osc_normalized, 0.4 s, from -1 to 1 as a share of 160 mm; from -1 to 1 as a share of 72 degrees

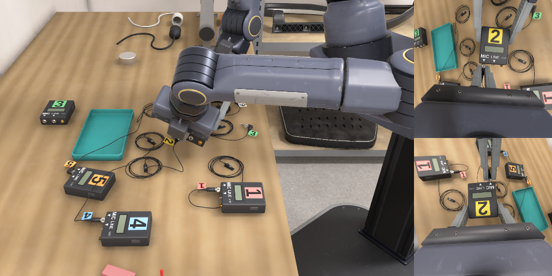R 481 -221 84, 64 17 -75, 58 -75 33, 64. L 558 -185 97, -17 -51 -84, -57 75 -34, 7. Camera 943 403 586, -50 -64 -58, -79 61 0

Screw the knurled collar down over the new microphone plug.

[-0.036, -0.027, -0.001, 0.000, 0.000, 0.000, 0.02, 0.046, 0.029, 0.001, 0.000, 0.000, 0.000, 1.00]
